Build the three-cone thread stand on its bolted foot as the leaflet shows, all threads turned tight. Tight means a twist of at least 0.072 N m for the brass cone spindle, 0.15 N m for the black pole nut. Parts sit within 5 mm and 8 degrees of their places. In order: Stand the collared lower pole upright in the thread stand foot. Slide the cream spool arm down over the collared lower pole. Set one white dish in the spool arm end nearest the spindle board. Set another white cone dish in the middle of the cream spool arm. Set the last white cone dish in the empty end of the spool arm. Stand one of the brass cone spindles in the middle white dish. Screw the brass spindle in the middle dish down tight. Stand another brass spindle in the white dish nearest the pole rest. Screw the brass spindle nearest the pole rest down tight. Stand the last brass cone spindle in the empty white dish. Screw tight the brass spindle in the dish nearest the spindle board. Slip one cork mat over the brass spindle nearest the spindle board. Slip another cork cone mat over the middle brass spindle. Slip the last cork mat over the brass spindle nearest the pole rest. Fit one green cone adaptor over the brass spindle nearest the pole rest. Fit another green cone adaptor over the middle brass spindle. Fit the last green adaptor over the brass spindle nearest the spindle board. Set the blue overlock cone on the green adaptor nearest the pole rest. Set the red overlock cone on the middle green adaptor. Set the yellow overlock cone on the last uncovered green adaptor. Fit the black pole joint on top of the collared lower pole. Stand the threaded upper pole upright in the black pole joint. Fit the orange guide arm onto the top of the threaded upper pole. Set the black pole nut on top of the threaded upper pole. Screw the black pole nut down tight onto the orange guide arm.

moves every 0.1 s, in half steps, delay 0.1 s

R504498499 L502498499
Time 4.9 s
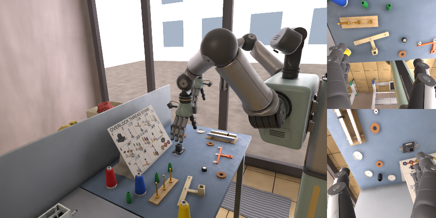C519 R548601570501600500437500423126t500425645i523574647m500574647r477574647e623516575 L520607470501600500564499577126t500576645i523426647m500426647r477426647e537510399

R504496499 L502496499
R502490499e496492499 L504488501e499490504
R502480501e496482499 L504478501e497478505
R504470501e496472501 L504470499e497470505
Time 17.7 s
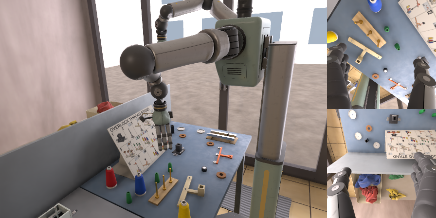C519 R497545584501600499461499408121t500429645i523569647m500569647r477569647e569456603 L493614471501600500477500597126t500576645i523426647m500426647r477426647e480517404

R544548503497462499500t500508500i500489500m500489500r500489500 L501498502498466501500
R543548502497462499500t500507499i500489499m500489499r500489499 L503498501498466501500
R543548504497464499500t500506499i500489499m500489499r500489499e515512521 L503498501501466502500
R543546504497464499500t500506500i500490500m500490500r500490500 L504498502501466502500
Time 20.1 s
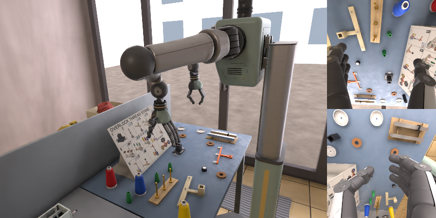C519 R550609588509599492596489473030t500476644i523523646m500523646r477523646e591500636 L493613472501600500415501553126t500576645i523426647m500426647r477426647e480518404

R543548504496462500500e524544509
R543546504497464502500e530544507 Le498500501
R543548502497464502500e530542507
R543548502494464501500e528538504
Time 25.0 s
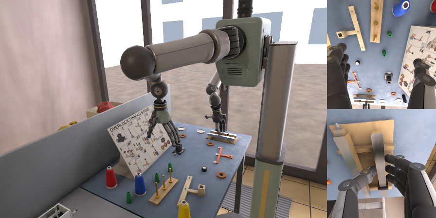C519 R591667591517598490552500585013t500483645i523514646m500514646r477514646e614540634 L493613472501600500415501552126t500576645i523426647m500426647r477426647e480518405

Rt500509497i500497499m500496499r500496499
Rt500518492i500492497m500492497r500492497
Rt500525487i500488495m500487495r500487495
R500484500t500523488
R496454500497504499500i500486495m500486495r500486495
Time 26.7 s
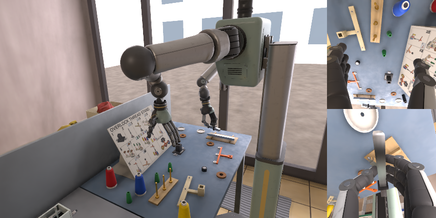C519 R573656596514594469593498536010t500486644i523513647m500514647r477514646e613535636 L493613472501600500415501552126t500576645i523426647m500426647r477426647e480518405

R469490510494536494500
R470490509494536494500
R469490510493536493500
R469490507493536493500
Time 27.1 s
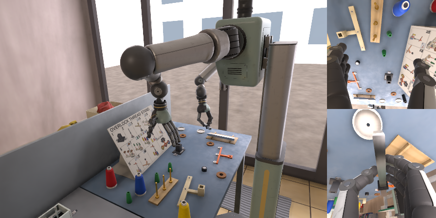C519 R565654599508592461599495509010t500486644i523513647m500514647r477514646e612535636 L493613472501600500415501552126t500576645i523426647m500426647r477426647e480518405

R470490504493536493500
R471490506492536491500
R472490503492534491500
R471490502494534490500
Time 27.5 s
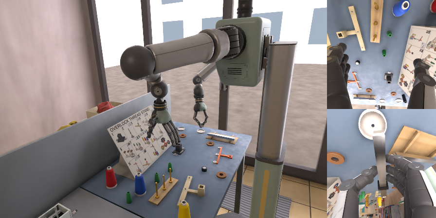C519 R558652600503589455598488482010t500486644i523513647m500514647r477514646e611536635 L493613472501600500415501552126t500576645i523426647m500426647r477426647e480518405

R472492501493534488500
R474492500490534487500
R474490500490534487500
R473490498490534487500
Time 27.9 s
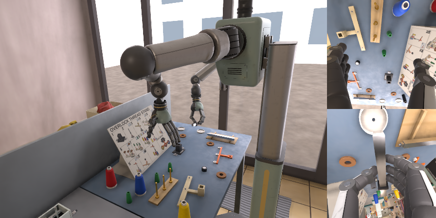C519 R552651600498586449588477459010t500486644i523513647m500514647r477514646e609538635 L493613472501600500415501552126t500576645i523426647m500426647r477426647e480518405

R475490497490532487500
R476490496489532486500t500521490i500486494m500486494
R478490495489532486500
R477490493489532486500
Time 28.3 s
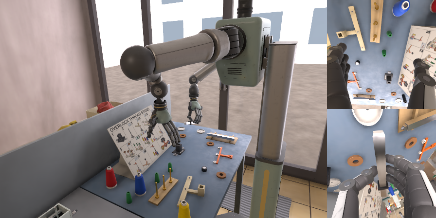C519 R546649600494582444572465441010t500486644i523513647m500514647r477514646e608540634 L493613472501600500415501552126t500576645i523426647m500426647r477426647e480518404

R478492490488532484500
R479492492486530485500
R479490489485530483500
R479490489485530483500
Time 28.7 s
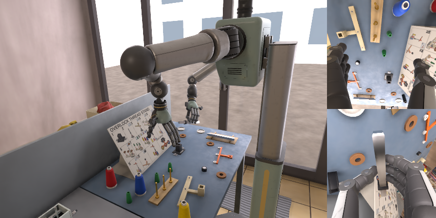C519 R540647598489578438552451430010t500486644i523513646m500513646r477513646e606543633 L493613472501600500415501552126t500576645i523426647m500426647r477426647e480518404

R487492490490522487500
R495496496496510493500
hold
hold
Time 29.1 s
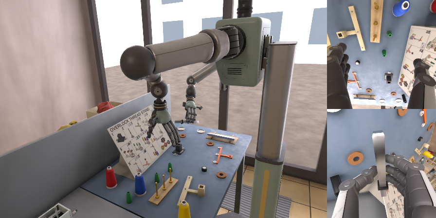C519 R537646597487574434535441427010t500486644i523513646m500513646r477513646e605545632 L493613472501600500415501552126t500576645i523426647m500426647r477426647e480518404

hold
R494494494494512494500
R485492488487526487500
R483492484484530482500
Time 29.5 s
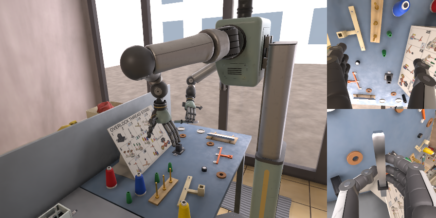C519 R536645596485573433528438427010t500486644i523513646m500513646r477513646e605545632 L493613472501600500415501552126t500576645i523426647m500426647r477426647e480518404

R482490485484528482500
R483490484484528482500
R484490482484528482500
R484492482483526480500
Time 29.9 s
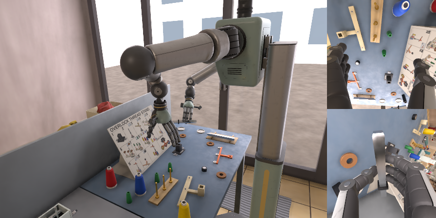C519 R531644593480567428502427431010t500486644i523513646m500513646r477513646e605548630 L493613472501600500415501552126t500576645i523426647m500426647r477426647e480518404

R485490479483526480500
R486492478483526480500
R486492478483524480500
R486490478482524478500
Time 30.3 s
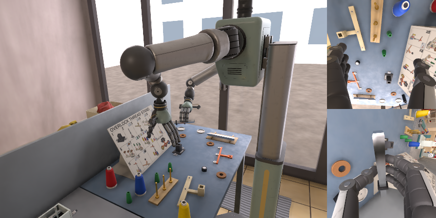C519 R528642588475561425478421443010t500486644i523513646m500513646r477513646e605552628 L493613472501600500415501552126t500576645i523426647m500426647r477426647e480518404

R487490475482524478500
R490492473482522478500e498512492
R490490473481522477500
R490490473481522477500
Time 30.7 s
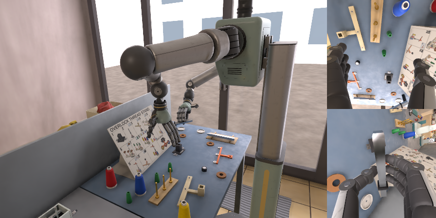C519 R524640583472555421455420460010t500486644i523513646m500513646r477513646e606555626 L493613472501600500415501552126t500576645i523426647m500426647r477426647e480518404

R489490471479522478500
R491492470479520478500
R493492469479520478500
R493492469479518478500
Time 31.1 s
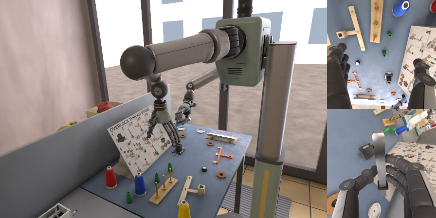C519 R522638577469548418436425481010t500486644i523513646m500513646r477513646e606559624 L493613472501600500415501552126t500576645i523426647m500426647r477426647e480518405

R493490466478518476500
R494490464478518476500
R496492463478518476500
R495492465478516476500
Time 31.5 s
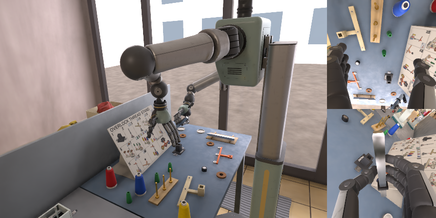C519 R520637569465540415422437502010t500486644i523513646m500513646r477513646e608564620 L493613472501600500415501552126t500576645i523426647m500426647r477426647e480518405

R495490465476516477500
R494490464476516477500 L502498499
R497492464476516477500
R497492464478516476500
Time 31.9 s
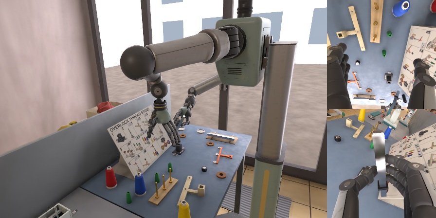C519 R518635562461532413414455522010t500486644i523513646m500513646r477513646e610569616 L493613472501600500415501552126t500576645i523426647m500426647r477426647e480518404

R496492463477516474500
R496492463475516475500
R497492464476518477500
R495490465478518476500
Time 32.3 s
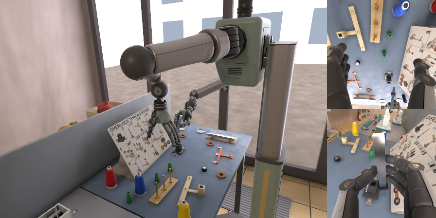C519 R517633554456524413411477539010t500486644i523513646m500513646r477513646e613574611 L493613472501600500415501552126t500576645i523426647m500426647r477426647e480518404

R496490467479516478500
R497492469481512481500
R498496478486510485500t500521490i500485493
R500496488493506493500
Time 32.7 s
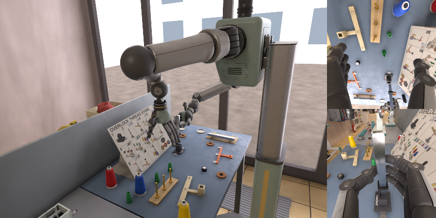C519 R515632547450519415414498550010t500486644i523513646m500513646r477513646e618579605 L493613472501600500415501552126t500576645i523426647m500426647r477426647e480518404

hold
hold
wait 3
R502500499
R503504501500504500500
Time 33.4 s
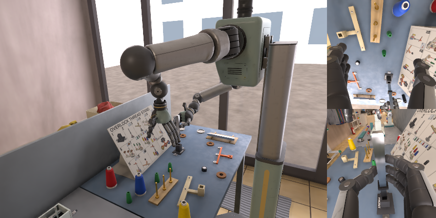C519 R515632546449519416414501552010t500485644i523513646m500513646r477513646e619580603 L493613472501600500415501552126t500576645i523426647m500426647r477426647e480518405

R503508501501506502500
R504510500501506502500
R503508501500506500500
R503508501
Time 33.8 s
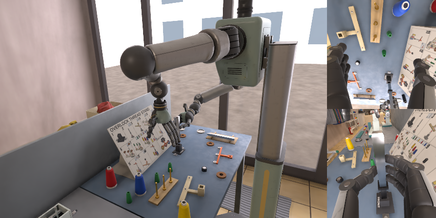C519 R515633546446519418416500555010t500485644i523513646m500513646r477513646e621581602 L493613472501600500415501552126t500576645i523426647m500426647r477426647e480518404

R502508499
R502510499
R502510499
R503508501
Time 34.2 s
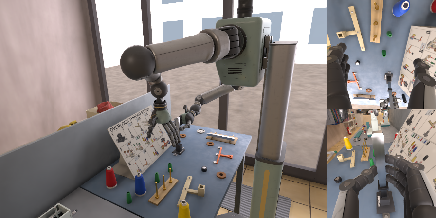C519 R515636546445519419417501556010t500485644i523513646m500513646r477513646e620582601 L493613472501600500415501552126t500576645i523426647m500426647r477426647e480518404

R503508501
R502508499
R502508499
R502510499
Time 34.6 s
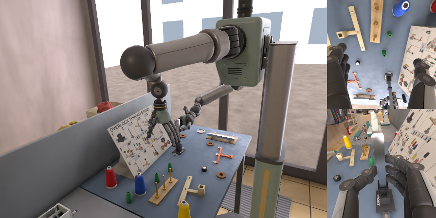C519 R515638546445519419417501556010t500485644i523513646m500513646r477513646e619582601 L493613472501600500415501552126t500576645i523426647m500426647r477426647e480518405

R502510499
R502508499
R503508501
R503510501
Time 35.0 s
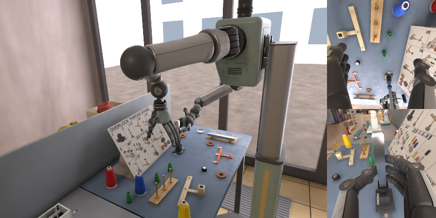C519 R515640546445519419417500556010t500485644i523513646m500513646r477513646e618583600 L493613472501600500415501552126t500576645i523426647m500426647r477426647e480518405

R503510501
R502508499
R502508499
R502508499
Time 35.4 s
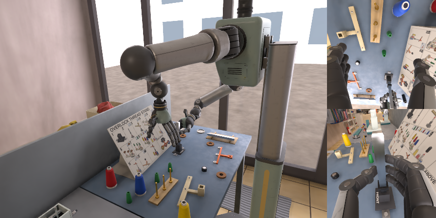C519 R515643546445519419417501556010t500485644i523513646m500513646r477513646e617583600 L493613472501600500415501552126t500576645i523426647m500426647r477426647e480518404

R503510501
R503510501
R502508499
R502508499
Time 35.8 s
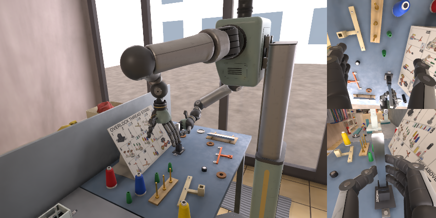C519 R516645546445519419417501556010t500485644i523513646m500513646r477513646e615583599 L493613472501600500415501552126t500576645i523426647m500426647r477426647e480518404

R503508501
R503508501
R503508501
R503498501500500500500
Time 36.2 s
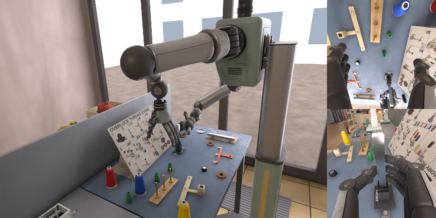C519 R515647546445519418417500556010t500485644i523513646m500513646r477513646e614583599 L493613472501600500415501552126t500576645i523426647m500426647r477426647e480518404

hold
hold
hold
Rt500520491m500486494
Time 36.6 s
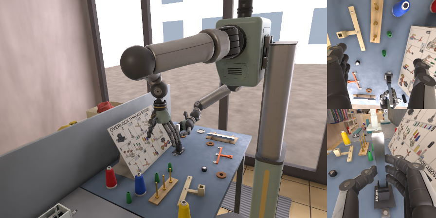C519 R515647546445519418417500556010t500485644i523513646m500513646r477513646e614584599 L493613472501600500415501552126t500576645i523426647m500426647r477426647e480518405

hold
hold
Li500497499r500497499
Li500489495r500489495
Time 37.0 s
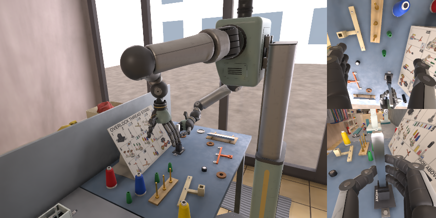C519 R515647546445519418417500556010t500485644i523513646m500513646r477513646e614583599 L493613472501600500415501552126t500576645i523426647m500426647r477426647e480518404

Li500480489r500480489
Li500481489r500481489
Li500484489r500484489
Li500488491r500488491
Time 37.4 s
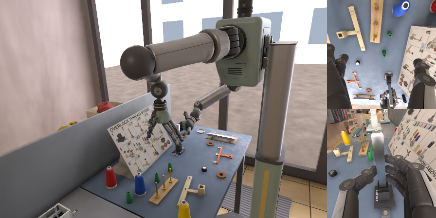C519 R515647546445519418417500556010t500485644i523513646m500513646r477513646e614583599 L493613472501600500415501552126t500576645i523407636m500426647r477407636e480518404

hold
hold
R502498499502500499500t500519491i500488494m500487494r500488495 L527520490493498504500t500499500m500501500e485504528
Rt500509497i500494498m500494498r500495498 L552546482484494508500t500496500m500504500e464512567
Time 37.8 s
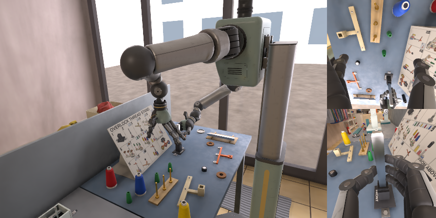C519 R515647546445519418417500556010t500485644i523513646m500513646r477513646e614583599 L493614472501600499415501552126t500576645i523397629m500426647r477397629e480518404

R503500501t500499500i500500501m500500501r500500501 L568560477479492511500t500492500m500508500e449516609
R503500501499500503500i500501500m500501500r500501500 L576568474475490513500t500490500m500510500e447532643
L578570471472490512500t500489500m500510500e460550671
R502500499499500498500t500500499i500501499m500501499r500501499 L580572470472488512500t500491500m500510500e483574675
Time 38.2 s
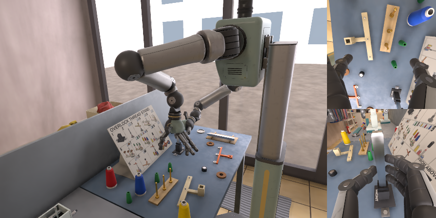C519 R515647546445519419417500556014t500483645i523514647m500514647r477514647e615584599 L508628466493598482411502546113t500567645i523397629m500436647r477397629e471522426

R502498499500500500500t500499500i500502500m500502500r500502500 L580570470475488513500t500492500m500510500e511586670
R504494502t500494500i500506500m500506500r500506500 L584572469474490511500t500494500m500511500e535586676
R516474518t500489500i500509500m500509500r500509500 L582572469474490511500t500494500m500511500e558578674
R524454539502500499500t500491500i500508500m500508500r500508500 L575568473475490513500t500494499m500511500e573578638
